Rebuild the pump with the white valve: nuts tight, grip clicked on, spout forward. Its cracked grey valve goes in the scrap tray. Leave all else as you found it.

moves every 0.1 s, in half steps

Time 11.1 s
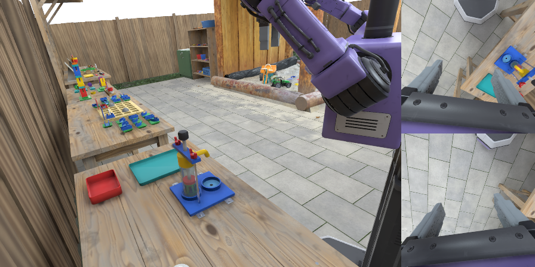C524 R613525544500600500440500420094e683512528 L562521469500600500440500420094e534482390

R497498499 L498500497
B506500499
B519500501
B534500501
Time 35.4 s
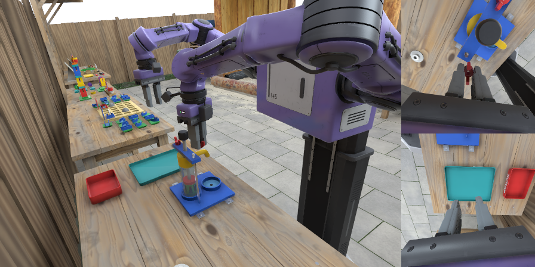C524 R454560453500600500426500433030e502502522 L494578396500600500563501578018e546505332

R573526386e479474438 L585600470
R575528385e479472429 L587612471
R575528385e480474421 L586612473
R571526394e482478422 L588612474
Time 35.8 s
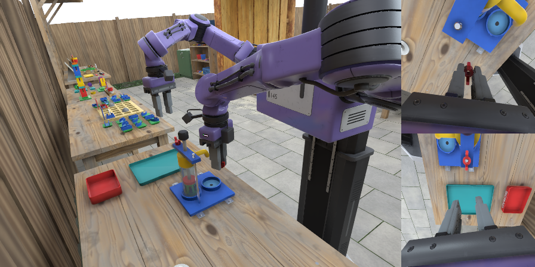C524 R465565435500600500426500433030e498498511 L507594391500600500563500578018e549511324

R559522410e485482430 L586612473
R542514435e490488449 L586614473
R523508462e495494472 L586614473
Re497500488 L580612477
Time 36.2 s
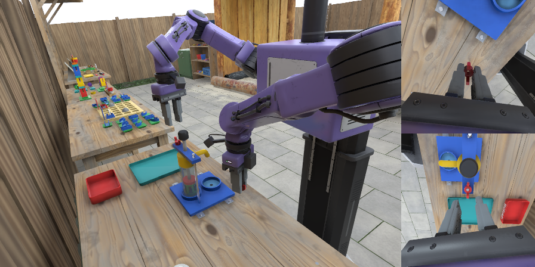C524 R473568423500600500426500433030e496495502 L521612386500600500563500578018e551518319

L568608480
L549596484
L528578491
L513552495
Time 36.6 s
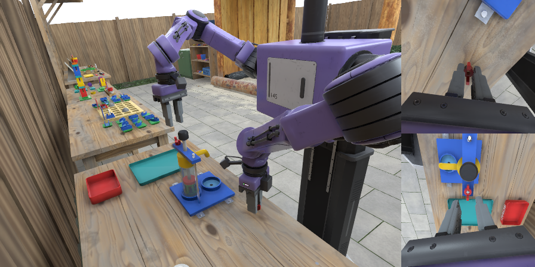C524 R474568422500600500426500433030e496495502 L530628384500600500563500578018e551526317

L504528500
hold
L500504500
hold
hold
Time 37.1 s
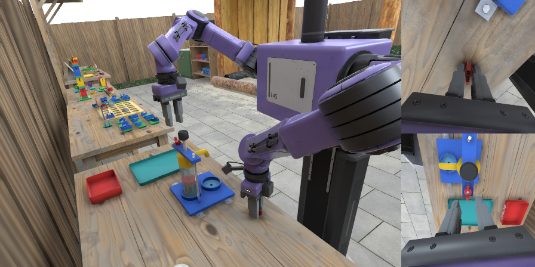C524 R474568422500600500426500433030e496495502 L531632384500600500563500578018e550528318

L500502500500500500512
hold
hold
hold
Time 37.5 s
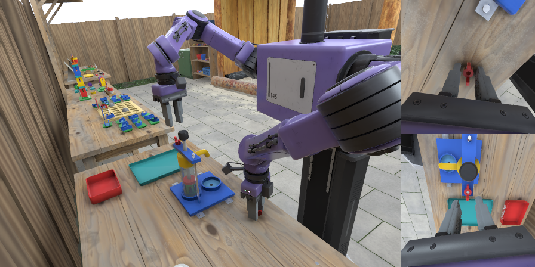C524 R474568422500600500426500433030e496495502 L531632384500600500563500578030e550529318

R502514501 L500486500
R501540503 L500464500
R501568503 L497438497500492500500
R501586503e477532492 L493420490500480500500
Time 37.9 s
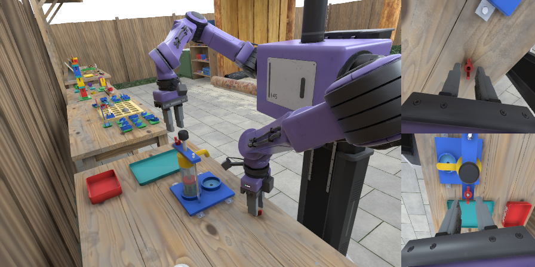C524 R474574423500600500426500433030e495497501 L530626383500600500562500579030e551526317

R502586501e478532490 L488406482500462500500
R502570501e482528492 L484400473501442498500
R500546500e488518493 L479394464501426498516
R500524500e493510497 L478394462500416500500
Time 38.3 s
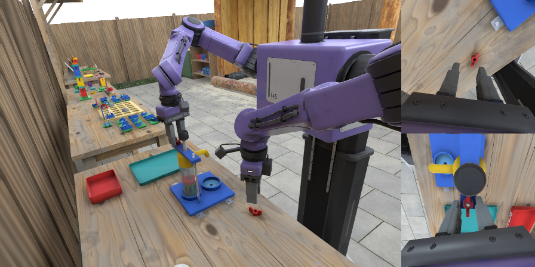C524 R474585423500600500426500433030e492501500 L528610379500600500535500594046e560519312

Re496506498 L477392459500414500500
L476392461500412500500
L474392460500412500500
L474392460501412498500
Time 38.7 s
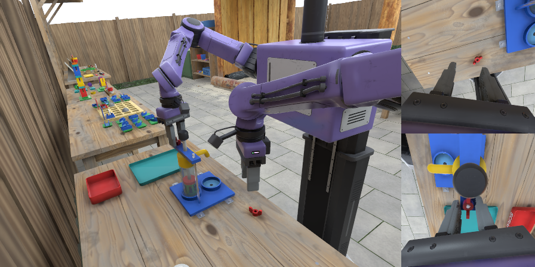C524 R474586423500600500426500433030e492502500 L524593373499600500487500599046e570514308

L475392458499412497500
L477394459499414497500
L478400462498418499500
L480412467500428500500
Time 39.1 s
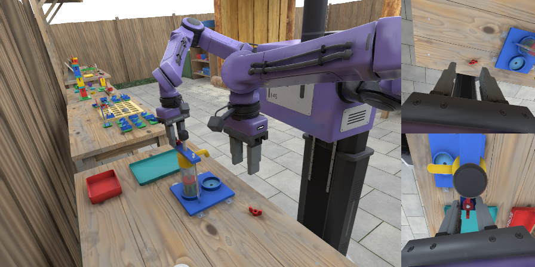C524 R474586423500600500426500433030e492502500 L520577366500600500444500583046e577509307

L485434476500446500500
L490460487500468500500
hold
hold
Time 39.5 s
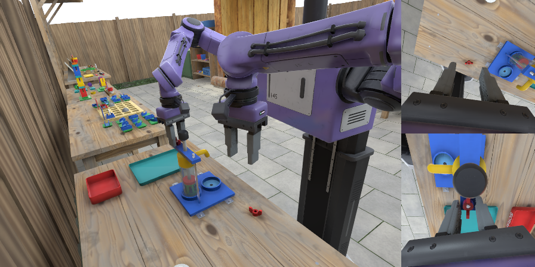C524 R474586423500600500426500433030e492502500 L518570364500600500429500571046e580507307

hold
hold
R502500501502500501470
hold
hold
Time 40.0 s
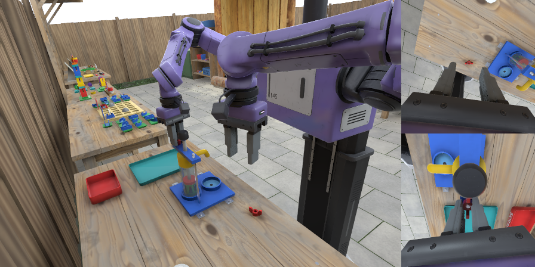C524 R474586423500600500426500433017e492501499 L518570364500600500429500571046e580507307

hold
R502500501500486500500
R502500501500460500500
R502500501500432500500e490526513
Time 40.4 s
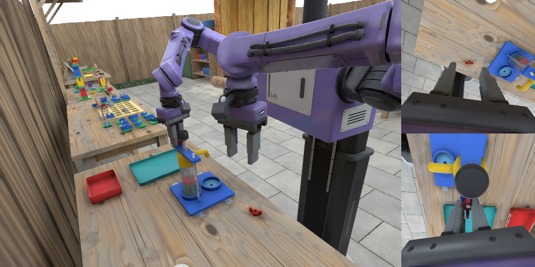C524 R474586423500600500430500429017e492502500 L518570364500600500429500571046e580507307

R502500501500410500500
R502500501500400500500
R502500501500396500500e487536514
R502500501500396500500
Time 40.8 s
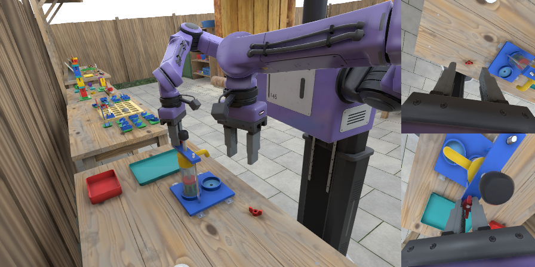C524 R474586423499600500473500404017e490506502 L518570364500600500429500571046e580507307

R502500501500394500500e487538514
R501500503500396500500
R501500503500400500500
R501500503500420500500e492526508 L502500501
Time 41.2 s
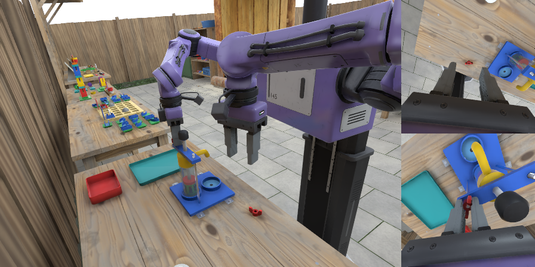C524 R474586422500600500529500404017e488512503 L518570364500600500429500571046e580507307

R503500503500448500500
hold
hold
hold
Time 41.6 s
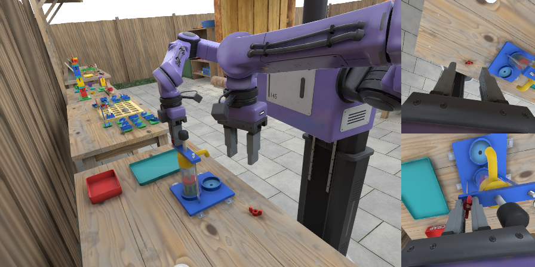C524 R474586422500600500549500413017e487514504 L518570364500600500429500571046e580507307

hold
R501500503
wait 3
R501500503500500500513
hold
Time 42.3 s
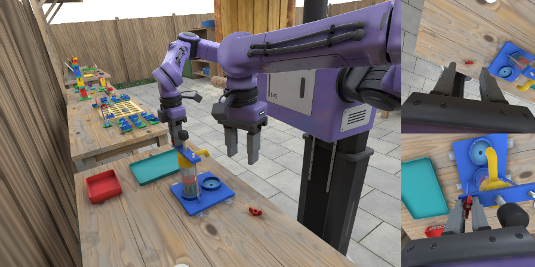C524 R474586422500600500550500413030e487514504 L518570364500600500429500571046e580507307

hold
R500498500
hold
R500482500
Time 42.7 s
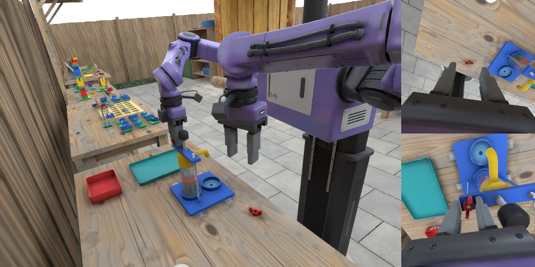C524 R474586423500600500549500413030e487514504 L518570364500600500429500571046e580507307

R501462503
R500458511
R498470523500500500470
R496488533
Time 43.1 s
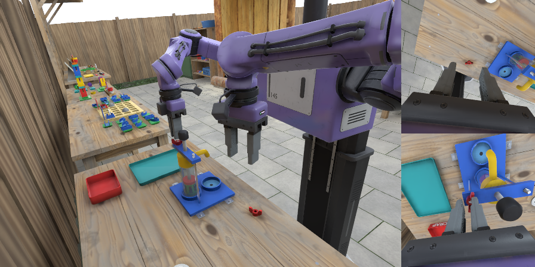C524 R474580425499600500549500413001e489511506 L518570364500600500429500571046e580507307

R495498537
R493504530
R497508516e502512516
R499516506
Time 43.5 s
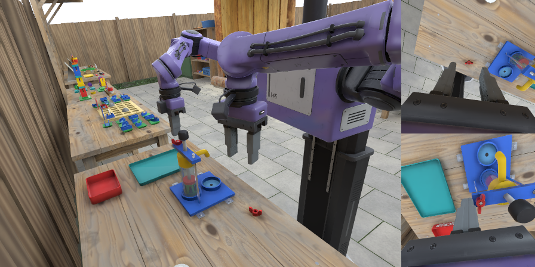C524 R473581429499600500550500413000e490512510 L518570364500600500429500571046e580507307

R500524500
R487524494
R473518486
R465510476
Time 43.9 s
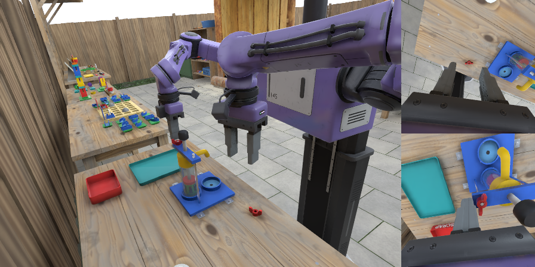C524 R471584428500600500550500413000e489514509 L518570364500600500429500571046e580507307

R466504468
R478502460
R493500456e488502458
R509498454e490500458
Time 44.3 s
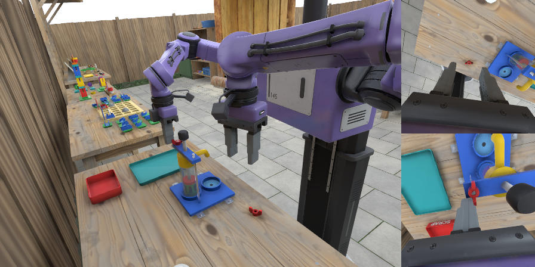C524 R467584422500600500549500413000e487514503 L518570364500600500429500571046e580507307

R522498455e492498464
R533498464
R542500479
R548500500
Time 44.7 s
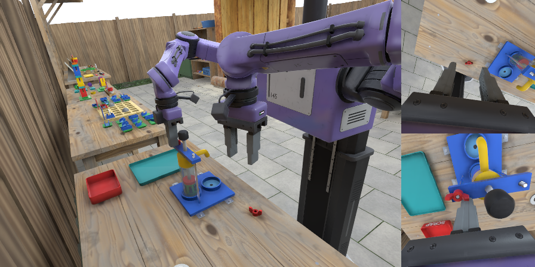C524 R472584417499600500549501413000e486513498 L518570364500600500429500571046e579507307

R551500514
R548498526
R545498533e509498535
R531500540e510502542
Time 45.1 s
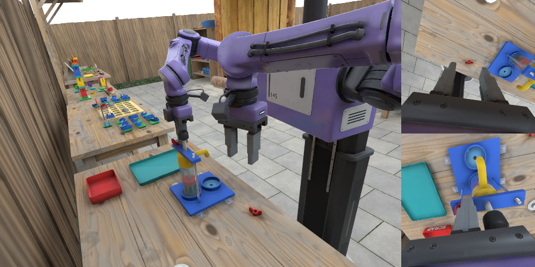C524 R479584420499600500550500413000e487511501 L518570364500600500429500571046e580507307

R514500543e509508543
R495500546e511510544
R482500547
R470500539
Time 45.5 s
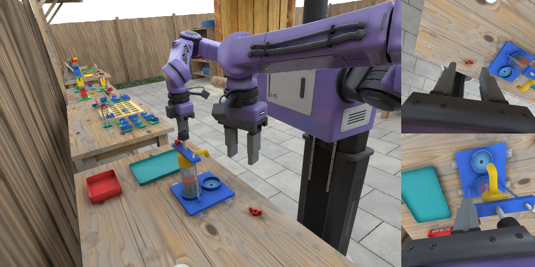C524 R479584427499600500550500413000e489513508 L518570364500600500429500571046e580507307

R460498526
R454498506
R449500491
R452500479
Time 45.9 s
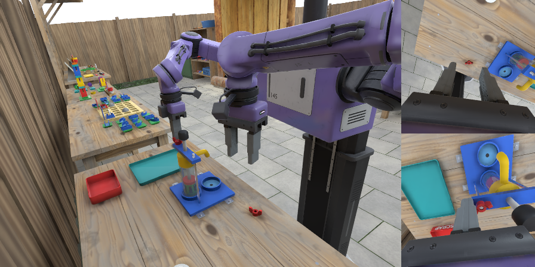C524 R472584428500600500550500413000e489514510 L518570364500600500429500571046e580507307

R456500472
R468500464e486504459
R482500457e486504457
R499500453e488502458
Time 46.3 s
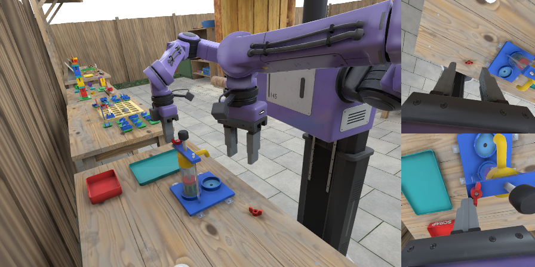C524 R467584423500600500550500413000e487514504 L518570364500600500429500571046e580507307

R514498454e492496459
R529500460e494496469
R538500469e498492479
R545500487e502492496
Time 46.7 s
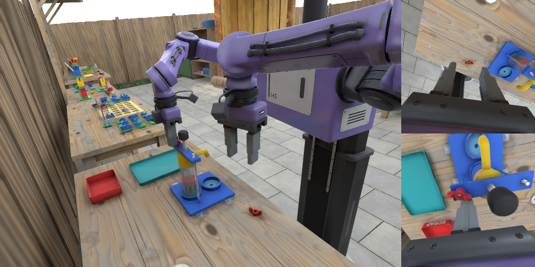C524 R471584417499600500549501413000e486513498 L518570364500600500429500571046e580507307

R549498504
R551498518
R549498528
R538500537
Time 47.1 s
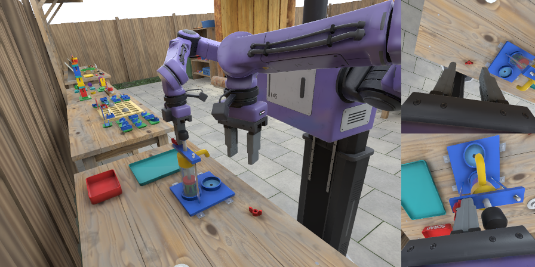C524 R479584419499600500550500413000e487511500 L518570364500600500429500571046e580507307

R525500542
R513500534
hold
hold
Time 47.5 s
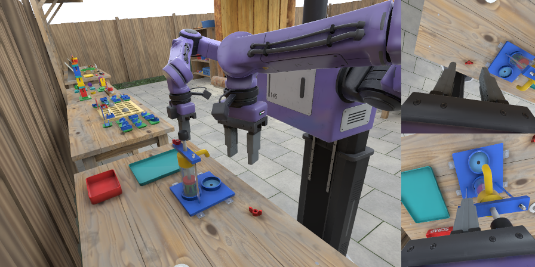C524 R481584424499600500550500413000e489511506 L518570364500600500429500571046e580507307

hold
R499500502
hold
R495500507
R489500519e503510519
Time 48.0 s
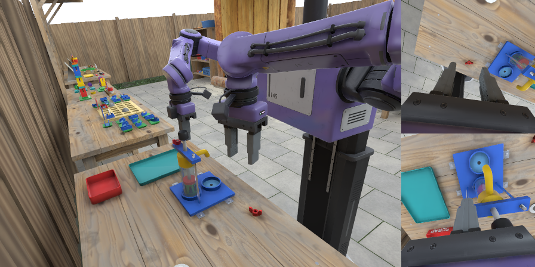C524 R481584424500600500550500413000e489511506 L518570364500600500429500571046e580507307

R477500532e505514528
R468500534e505516528
R460500526
R455498508
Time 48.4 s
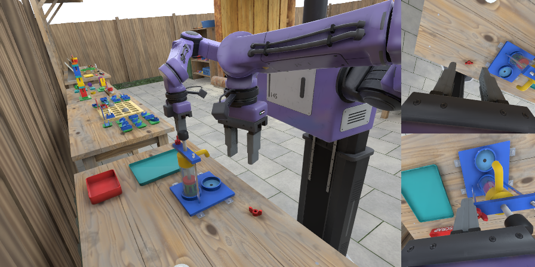C524 R477584429500600500550500413000e490513510 L518570364500600500429500571046e580507307

R453498492
R452498479
R456500472
R465500465
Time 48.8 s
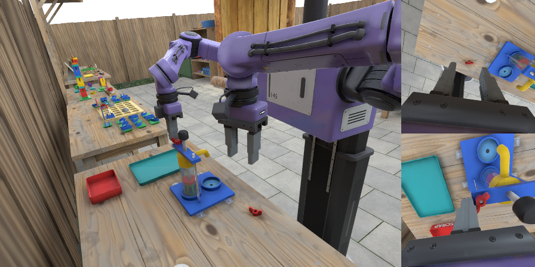C524 R469584427500600500550500413000e489513507 L518570364500600500429500571046e580507307

R481500459
R498500455500500500500e488502458
R514500454e490500458
R528500458e493498466
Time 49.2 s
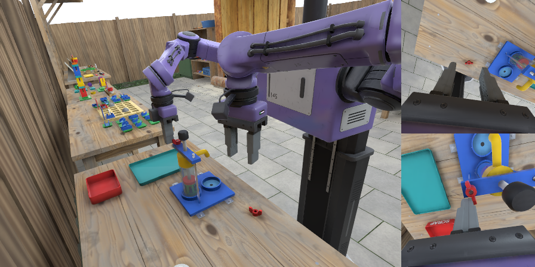C524 R468584421500600501550501413000e487513501 L518570364500600500429500571046e579507307

R536500468e497494477
R544498484e502492496
R549498504
R552498516
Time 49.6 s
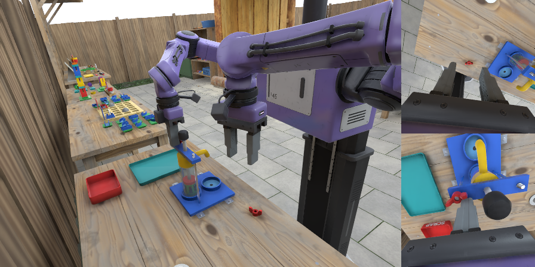C524 R473584417500600500550500413000e487512498 L518570364500600500429500571046e580507307

R549498528
R541498536
R525500542
R508500545e510508546
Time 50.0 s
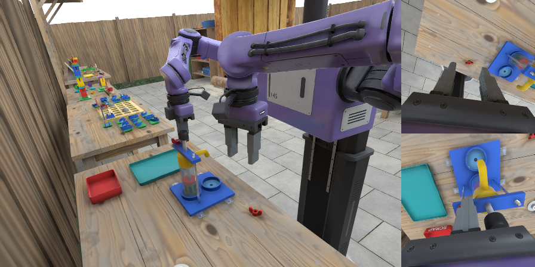C524 R480583421499600500550500413000e488511503 L518570364500600500429500571046e580507307

R496494544
R493478532
R486468511
R470468484
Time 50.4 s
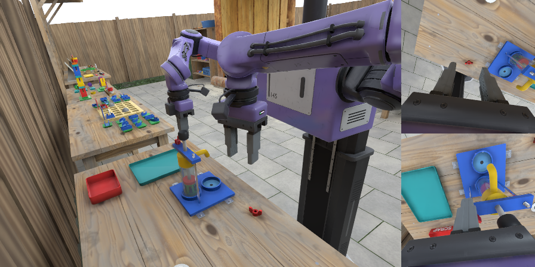C524 R479581427500600500550500413000e490511509 L518570364500600500429500571046e580507307

R457478468500486500500
R464488469500450500500e486514472
R479498482500412500530e486530487
R493500497500386500500e487538499
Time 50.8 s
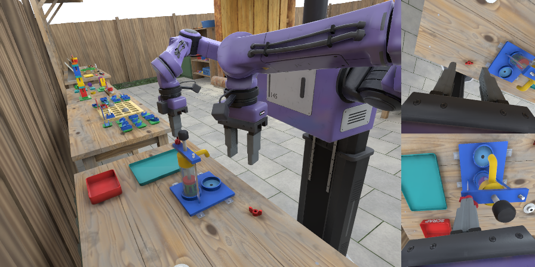C524 R474579423500600500566500425012e488512505 L518570364500600500429500571046e580507307

R499502502500382500500e489540506
R499506502500398500500
R500516500500422500500
R498526499500454500500
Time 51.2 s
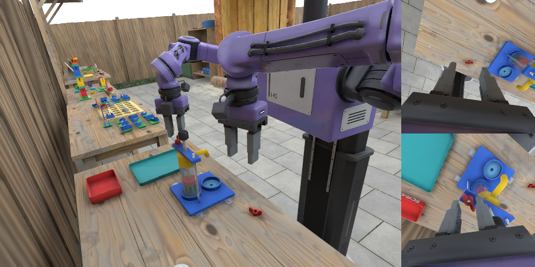C524 R474579423500600500596500474030e487517505 L518570364500600500429500571046e580507307

R500532500
R500530500
R502522501
hold
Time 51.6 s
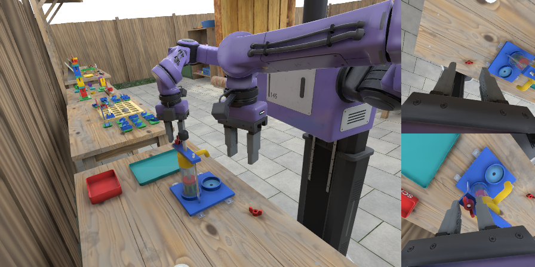C524 R474584423500600500599500483030e486520505 L518570364500600500429500571046e580507307

R500506500
hold
hold
hold
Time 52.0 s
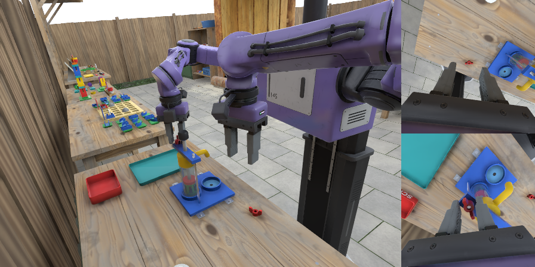C524 R474585423500600500599500483030e486520505 L518570364500600500429500571046e580507307

R500500500500500500470
hold
hold
hold
R498500499499498502500
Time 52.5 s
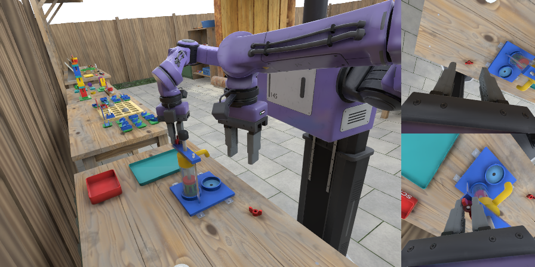C524 R474585423500600500599500483017e486520505 L518570364500600500429500571046e580507307

R498498499499472502500
R498498499499438502500e497520503
R498498499499408502500
R498498499499392502500e495534502
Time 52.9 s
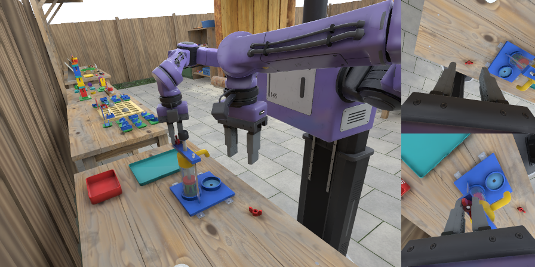C524 R474585423500600500599500515017e486522506 L518570364500600500429500571046e580507307

R500498500499386502500
R500498500500386500500
R500496500500412500500e497522501
R500494500500448500500
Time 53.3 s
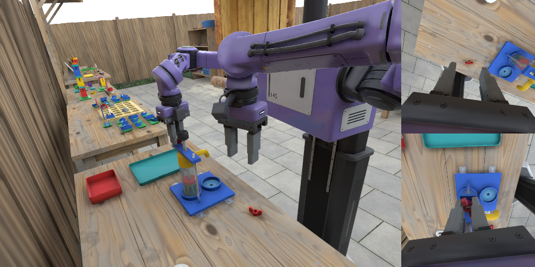C524 R474584423500600500575500566017e485527506 L518570364500600500429500571046e580507307

R500494500
hold
hold
hold
R499476502 L485496520500484500500
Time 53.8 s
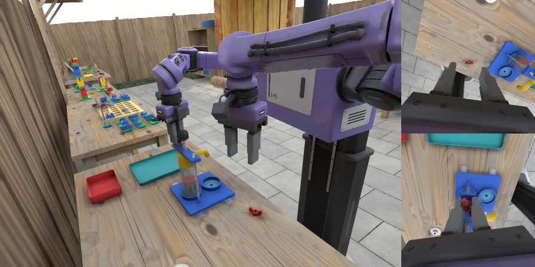C524 R474584423500600500571500570017e485527506 L518570364500600500429500571046e580507307

R493454501 L467492540500468500500
R472436503 L447486564500448500500
R446438503500498500500 L434482580500436500500
R412464505500496500500e496500485 L428480588500430500500
